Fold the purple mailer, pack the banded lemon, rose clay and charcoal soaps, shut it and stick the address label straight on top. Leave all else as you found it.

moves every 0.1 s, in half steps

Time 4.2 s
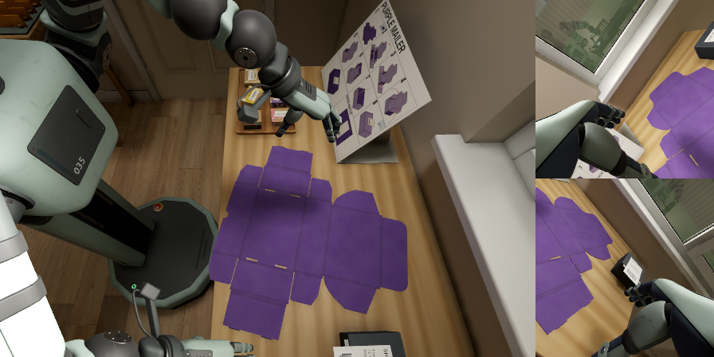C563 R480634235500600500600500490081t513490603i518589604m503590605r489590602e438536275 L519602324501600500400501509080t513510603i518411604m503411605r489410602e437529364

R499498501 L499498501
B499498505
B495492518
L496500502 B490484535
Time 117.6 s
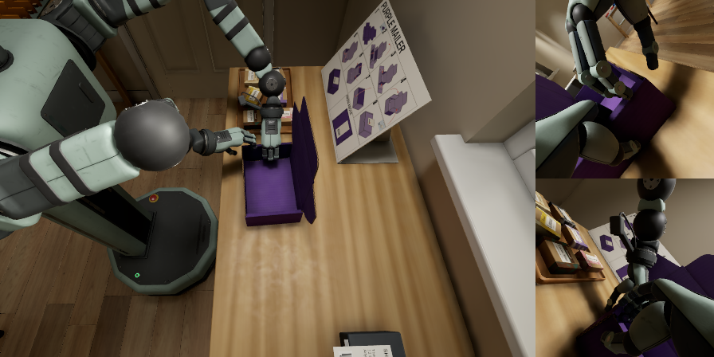C563 R483657354533593514586464537040t513513604i518566605m503565605r489566602e462572300 L501669359500600495497505600006t512469604i518450605m504450604r490448602e460572411

R496512499
R497516500
Rm500500501
R496514499m500500502
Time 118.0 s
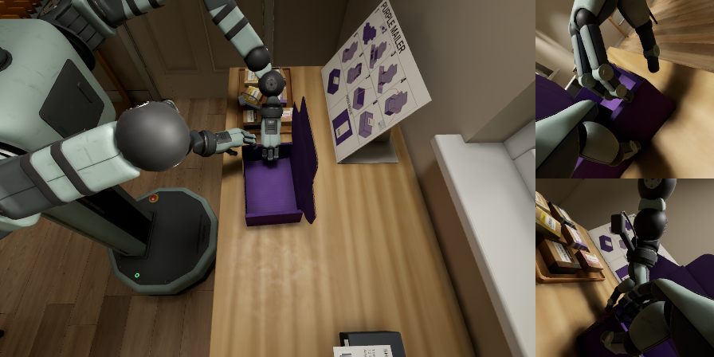C563 R483657354535593515585462537040t513513604i518566605m503566603r489566602e462573300 L500669359500600495497505600006t512469604i518450605m504450604r490448602e460572411

R496514499
Rm500500503 Lt501496499
R496516499
hold
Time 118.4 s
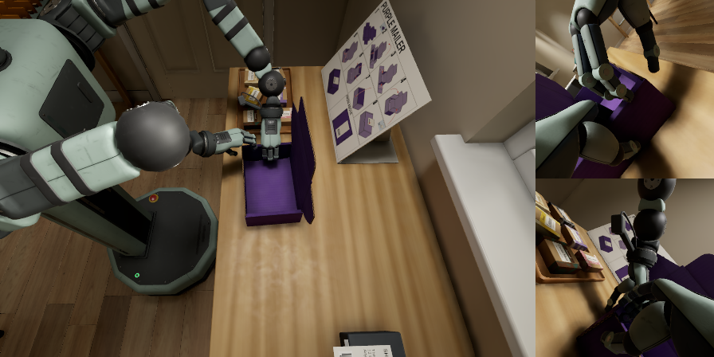C563 R483658354536592515585461537040t513513604i518566605m503566604r489566602e462573300 L500669359500600495497505600006t512469604i518450605m504450604r490448602e460573411

Rm500500503
Rm500500504
hold
Rm500501504
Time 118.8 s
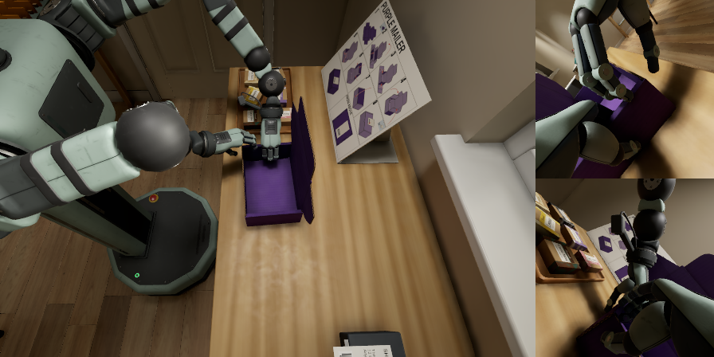C563 R483657354536592515585461536039t513513604i518566605m503565605r489566602e462573300 L500669359500600495497505600006t512469604i518450605m504450604r490448602e460573411

hold
hold
hold
Rm500502503 Lt500498500i500502500
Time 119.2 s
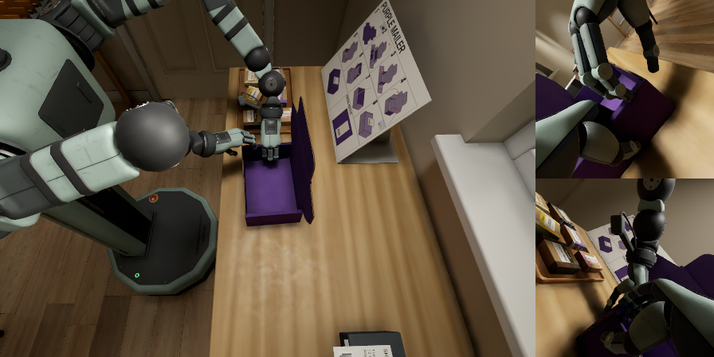C563 R483657354536592515585461536039t513513604i518566605m503565605r489566602e462573300 L500669359500600495497505600006t512469604i518450605m504450604r490448602e460573411

Lt499500500i500499500m500501500
Lt500501500m500499500r500499500
Rm500503503
Lt501501500i500499500m500498500r500498500
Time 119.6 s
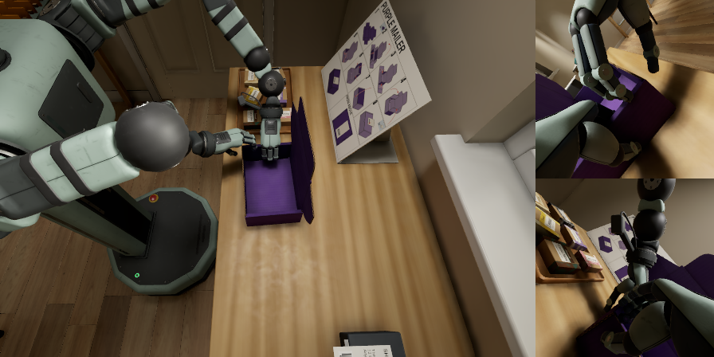C563 R483657354536592515585461536039t513513604i518566605m503565605r489566602e462573300 L500669358500600495498505600009t512471604i518449605m504450604r490447602e460573411

Li500498500m500498500r500498500
Lt500505500i500495500m500495500r500495500
Lt500507500i500494500m500494501r500495500
Rm499503503
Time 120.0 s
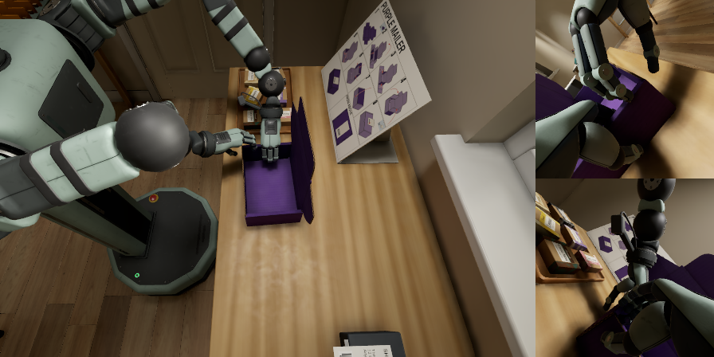C563 R483657354536592515585461536039t513513604i518566605m503565605r489566602e462573300 L500669358500600495498505600019t512476605i518444605m504444605r490442602e460573411

Lr500499500
Rm499504503
Lm499499500
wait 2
Rm500504502
hold
L501500501
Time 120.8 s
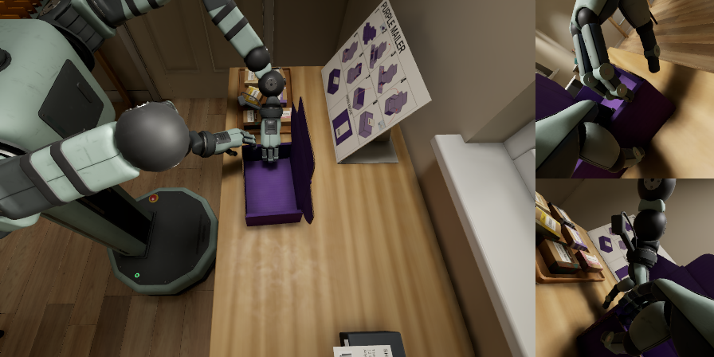C563 R483658354536592515585461537040t513513604i518566605m503566605r489566602e462573300 L500668359500600495498505600023t512478605i518443605m503442605r490442602e460573411

hold
Rm500504503 L501500501
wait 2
R493494499 L501472499t500501500i500499500r500499500
R489472495t500498500i500501500m500505503r500502500 L501442499503498500500t500502500i500498500m500499500
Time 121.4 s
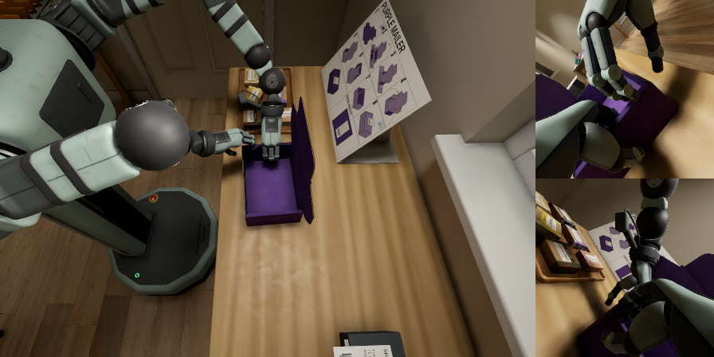C563 R483657354534593515585463537041t513513604i518566605m503569607r489566602e462573300 L501665359500600495497505600024t512479605i518442605m503442605r490442602e459571411

R494458478499498504500 L500420497506492500500t500505500i500495500m500495500r500495500
R499454455499496501500i500501500m500498498 L496414496508488500500t500502500i500499500m500499500r500499500
R504462435500494500500t500496500i500504500m500500497r500503500e498468391 L494430497506484500500t500504500i500497500m500497500r500496500
R509472423500494500500t500499500i500502500m500498498r500501500e493482362 L493454504503480500500t500501500i500499500m500499500r500499500
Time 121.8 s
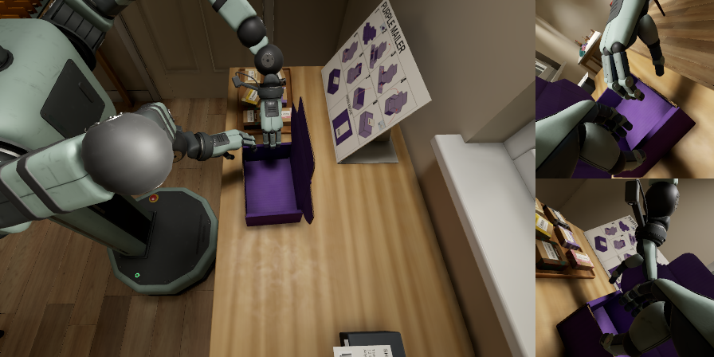C563 R483648344533593515584464539046t513510604i518568605m503569605r489569602e461564287 L501650359500600499487501599031t512482605i518439605m503439605r490438602e454558412

R515480423499494501500t500496500i500504500m500503499r500504500e483496352 L493472510499476501500t501505500i500495500m500495500r500495500
R513484427499494501500t500495500i500505500m500505500r500505500 L492474514497474500500t501505500i500495500m500495500r500495500
R509486432500494500500r500505500 L489476517497474500500
R508488430500494500500t500499500i500501500m500501500r500501500 L488480519497472500500t500501500i500499500m501500500r499500500
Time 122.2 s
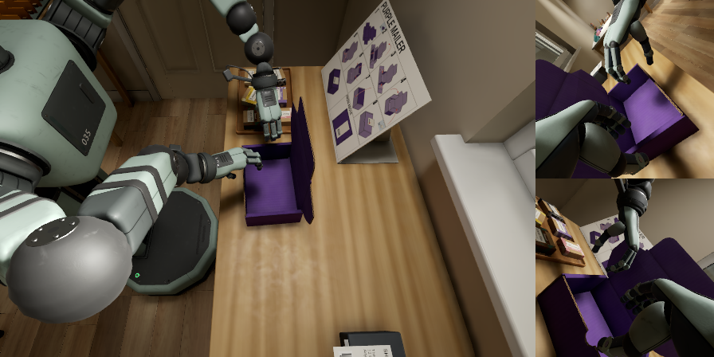C563 R486646328531594516583465543055t513506604i518573605m503573605r489574602e455565257 L499644362500600497469503595040t513487605i518434605m503434605r490433602e448553417

R512490418500494500500t500498500i500502500m500502500r500502500 L488486522497468500500t500503500i500498500m500498500r500498500
R515492402500492500500t500499500i500501500m500501500r500501500 L489492526499462499500t500501500i500499500m500499500r500499500
R518492393500492500500t500495500i500505500m500504500r500504500 L489498526500462500500t500504500i500496500m500495500r500495500
R518492391499492499500t500499500i500501500m500501500r500501500 L491500527500462500500t500501500i500499500m500499500r500499500
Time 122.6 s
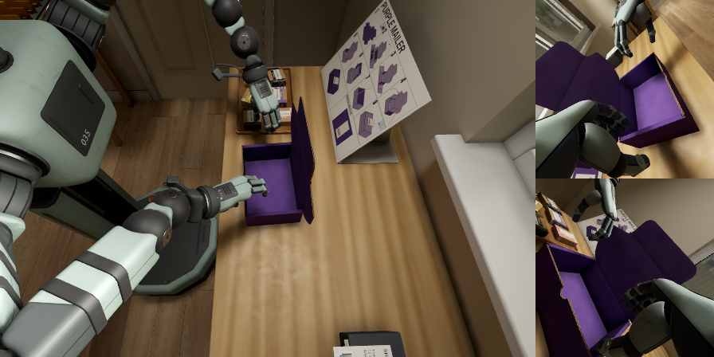C563 R489644308530594518581466547060t512503604i518576605m503575605r489576602e437573230 L497643367501600496445504583045t513489605i518432605m503431605r490431602e443549422

R519490392497490500500t500496500i500503500m500503500r500503500 L492500529501462501500t500504500i500496500m500496500r500496500
R518486393499488501500t500499500i500501500m500501500r500501500 L492498531501462501500t500501500i500499500m500499500r500499500
R518480396499488501500t500496500i500504500m500504500r500504500 L492500531501462501500t500505500i500496500m500496500r500496500e486492512
R518474396497488503500t500499500i500501500m500501500r500501500 L494500533503462500500t500501500i500499500m500499500r500499500
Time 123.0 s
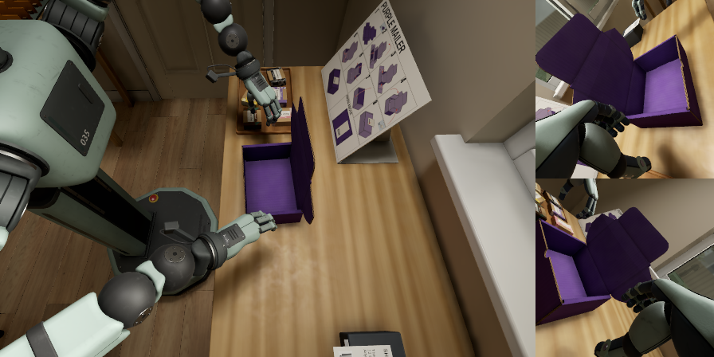C563 R493641285528594519577466554065t512501604i518578605m503578605r489578602e415581216 L496643373501600497424503565051t513493605i518429605m503429605r490428602e439547424

R518468399497486503500t500496500i500504500m500504500r500504500 L494500533503462500500t500504500i500496500m500496500r500496500
R517468406497486503500t500494500i500506500m500506500r500506500 L495500534501462501500t500501500i500499500m500499500r500499500
R510478443t500491499m500509500r500510500 L495500531501462501500t500505500i500495500m500496500r500496500
R502490480t500492499i500508499m500509500r500509500 L495500534501460501500t500502500i500499500m500499500r500499500
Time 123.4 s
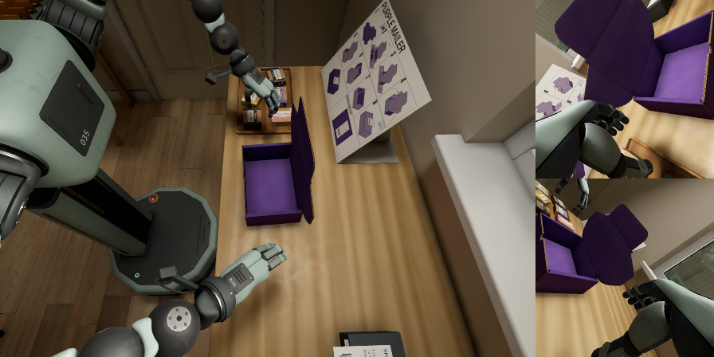C563 R495636269524595521573468560079t512493604i518585605m503586605r489587603e406586212 L496643380501600499409501541057t513496605i518425605m503426605r489425602e437544424

L494500536501460501500t500505500i500496500m500496500r500496500
R497498503 L494500536501462501500t500502500i500499500m500498500r500498500
R497498503500498500500 L493500534501462501500t500505500i500495500m500495500r500495500
R499498501 L493500534501462499500t500502500i500498500m500498500r500498500
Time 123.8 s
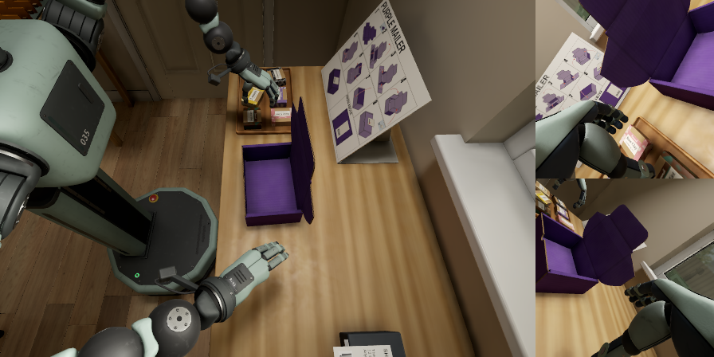C563 R495636270524595521573468561081t512490603i518590604m503590605r489590602e406586212 L495643387500600499401500514065t513500605i518422605m503422605r489421602e436541421

L495500534501462499500t500504500i500496500m500496500r500496500
L494500533500462500500t500502500r500498500
L493498534501462501500t500503500i500496500m500496500r500496500
L493498534501460501500i500498500r500498500
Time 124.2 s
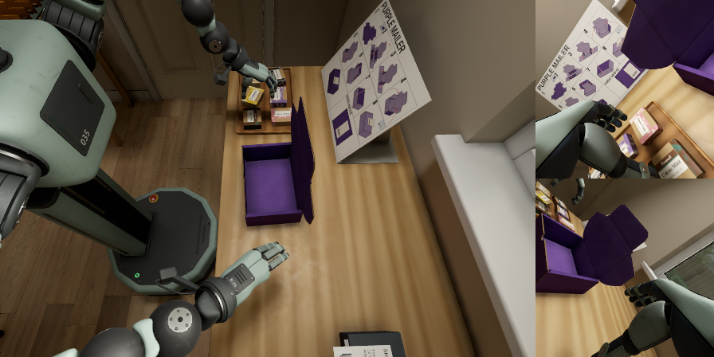C563 R495636270524595521573468561081t512490603i518590604m503590605r489590602e406586213 L494643394500600500401500486073t512503605i518418605m503418605r489418602e436539417

L493500534500460500500t500503500i500498500m500497500r500497500
L493500534500462500500i500498500
L494500536500462500500t500502500m500498500r500498500e511502483
L494500536501462499500t500502500i500498500m500498500r500498500e511502483
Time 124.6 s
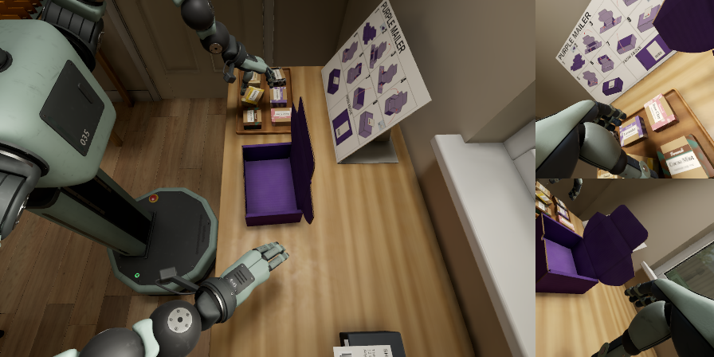C563 R495636270524595521573468561081t512490603i518590604m503590605r489590602e406586213 L493643401500600500409500458078t512506605i518415605m503416606r489415602e437538412

L493500534501462499500m500498500r500498500
L493500534500462500500t500502500i500498500m500498500r500498500
L494500536500462500500r500498500
L493500537501462501500t500502500m500498500r500498500
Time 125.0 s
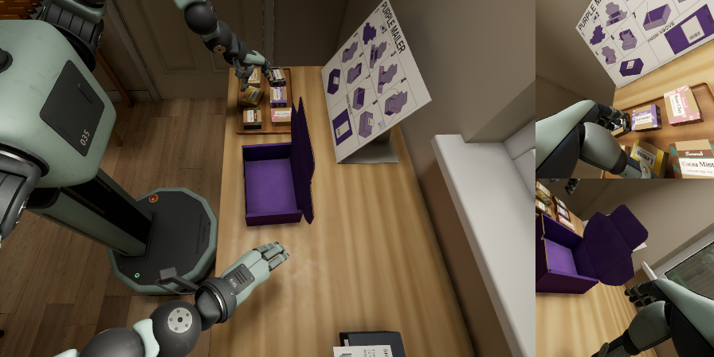C563 R495636270524595521573468561081t512490603i518590604m503590605r489590602e406586213 L492644408500600500424500435080t512508604i518414605m503414606r489413602e439539409

L493500537501462501500
L494500536500462500500t500501500i500497499m500498500r500498500
L494500536501462499500t500501500
L491500536501462499500i500497499m500498500
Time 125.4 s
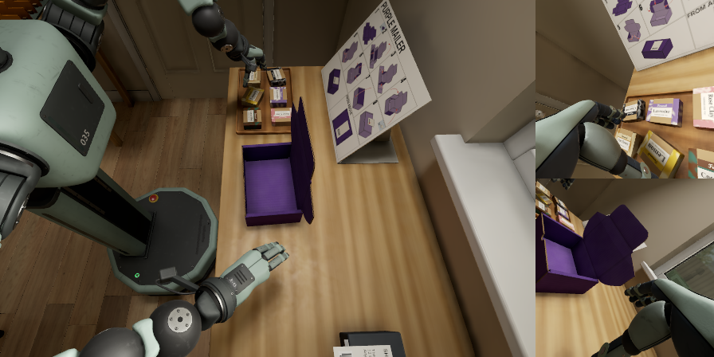C563 R495636270524595521573468561081t512490603i518590604m503590605r489590602e406586213 L491644416500600500445500416080t512509604i518412605m503412606r489410602e441540406

L493498537500460500500
L493498534500464500500
L495500523500478500500
hold
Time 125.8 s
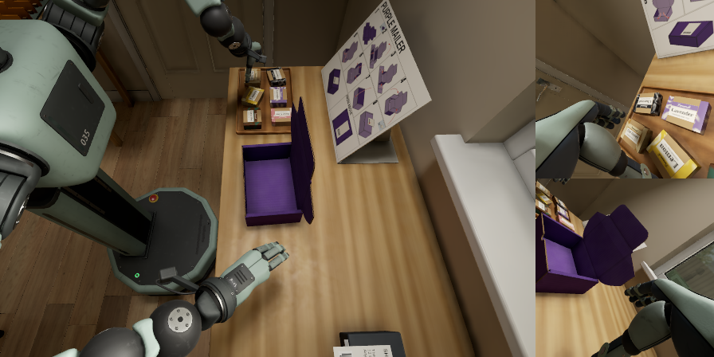C563 R496636270524595521573468561081t512490603i518590604m503590605r489590602e406586213 L490644421500600500464500407080t512510603i518411604m503410606r489410602e443541406

hold
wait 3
R499498504 L496500502
hold
L497498503
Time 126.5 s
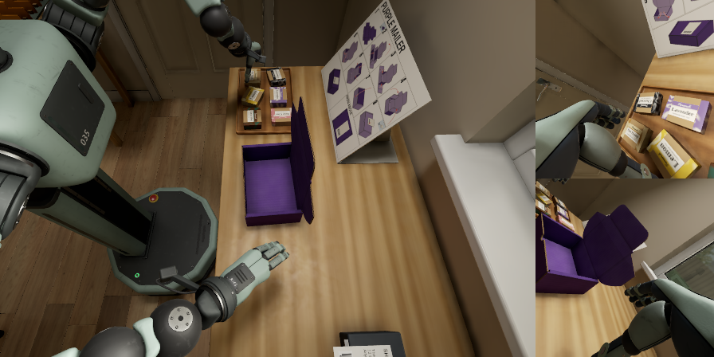C563 R496636270524595521573468561081t512490603i518590604m503590605r489590602e406586213 L490644421500600500464500407080t512510603i518411604m503410606r489410602e443541406

hold
hold
L497534497501498499500t500499500i500501500m500502499r500501500
L497566494504496498500t500497501i500502501m500501500r500502500
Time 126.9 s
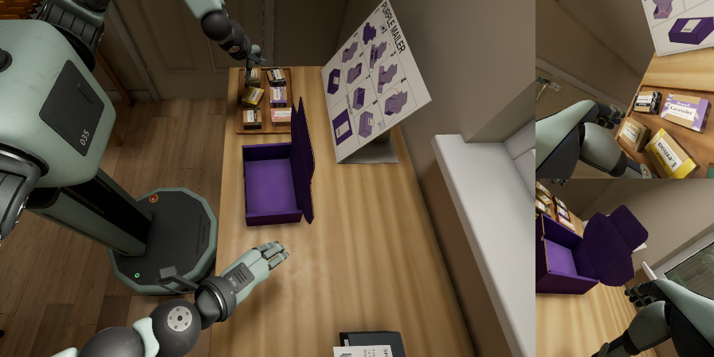C563 R495636270524595521573468561081t512490603i518590604m503590605r489590602e406586213 L489648421500600501464501407080t512509604i518413605m503412605r489411602e444543406

L497584492504496498500t500489503i499506502m500505500
L500578492503498497500t501500500i500499500m500501500
L497564494501498499500
L496550499t500505499i500497499
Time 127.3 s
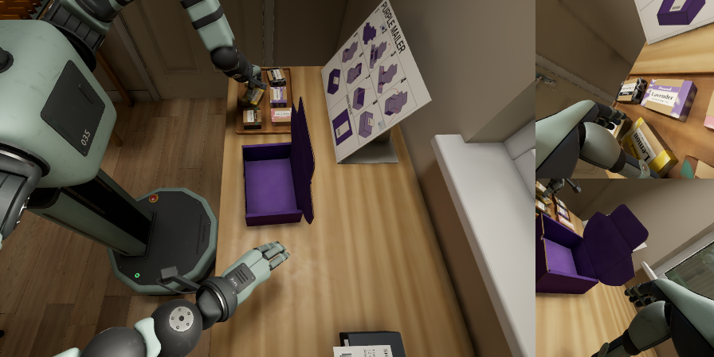C563 R496636270524595521573468561081t512490603i518590604m503590605r489590602e406586213 L490664419501600503466503406080t513508604i518414605m503413605r489412602e454555401

L496540502
L497536503
L499522501
L499508501
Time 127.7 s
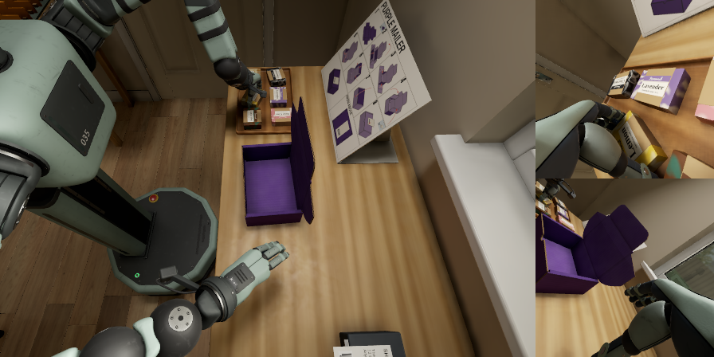C563 R496636270524595521573468561081t512490603i518590604m503590605r489590602e406586213 L489670419501600503467503406080t512509604i518414605m503413605r489412602e458561400

hold
hold
Lt500496501i500501500m500502500r500501500
Lt500492501i500503500m500505500r500504500
Li500503500r500504500
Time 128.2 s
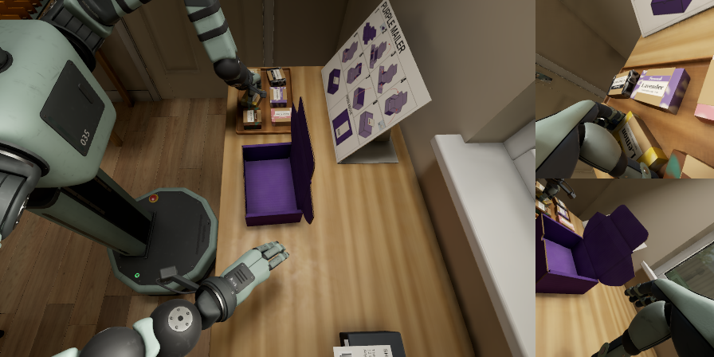C563 R496636270524595521573468561081t512490603i518590604m503590605r489590602e406586213 L489670419501600503467503406078t512506604i517416606m503415605r489414602e458561400

Lt500499500i500496499m500505500r500504500
Lt500498500i500496499m501500500r500505500
Lt500492501i501500500m500501500
Lt500486502i500505501m500503500r500501500
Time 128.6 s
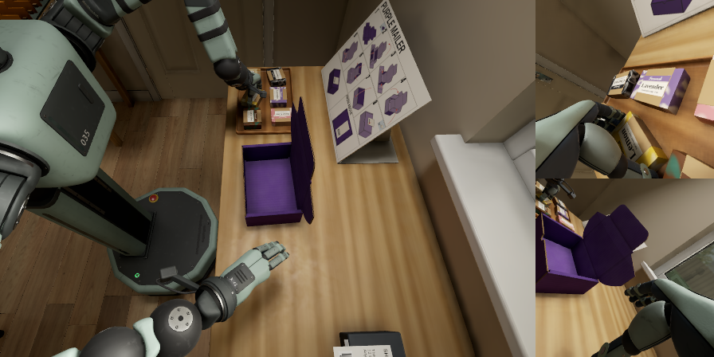C563 R496636270524595521573468561081t512490603i518590604m503590605r489590602e406586213 L489670419501600503467503406076t513505604i518414605m503417605r489418602e458561400

Lt500483502i500507502m500505500r500502500
L499494501r501503500
L499464501i500507501m500507500r501504501
L499432501r501505501e472450512
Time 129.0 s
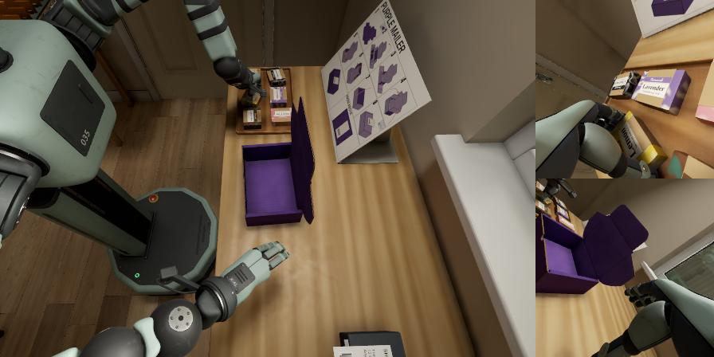C563 R496636270524595521573468561081t512490603i518590604m503590605r489590602e406586213 L490667419501600503467503406073t514502605i518416606m503417605r489417602e457559400

L497414494t499485501
L497418483500502500500i500505501r500503500
L498438470500516500500
L499460458500530500500
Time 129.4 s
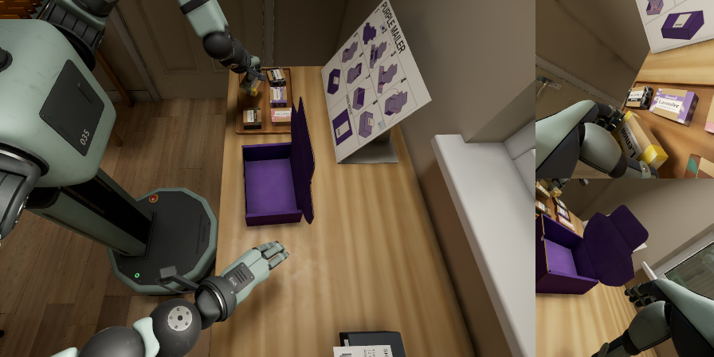C563 R495636270524595521573468561081t512490603i518590604m503590605r489590602e406586213 L489651416501600503462503407072t514503605i518417606m503418605r489417602e449547401

L500476448500538500500
R499498501 L500484439500540500500
L498488435500540500500
L498488432500540500500
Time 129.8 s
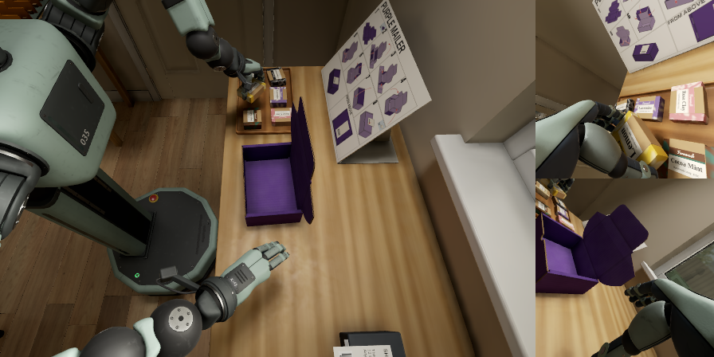C563 R496636270524595521573468561081t512490603i518590604m503590605r489590602e406586213 L489647403502600503438504422072t514503605i518417606m503418605r489417602e445542396

L499488434500540500500t498485501r501504501
L499490434497540500500
L501490435497540500500
L501490435499540501500
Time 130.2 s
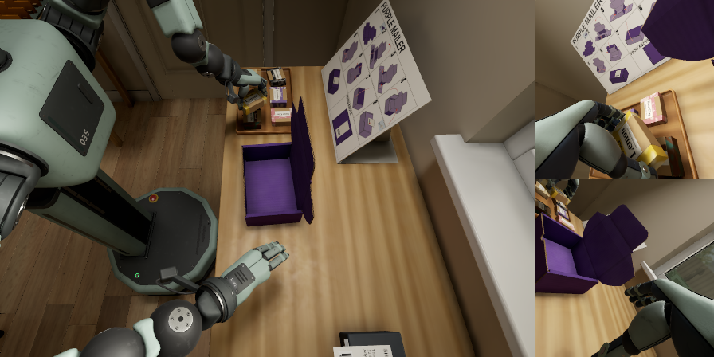C563 R496636270524595521573468561081t512490603i518590604m503590605r489590602e406586213 L490645388503600502418503443072t513503605i518417606m503418605r489417602e443539392

L502492433500538500500
L503494429499538499500
L508496422499534499500
L513498410500526500500e509512464
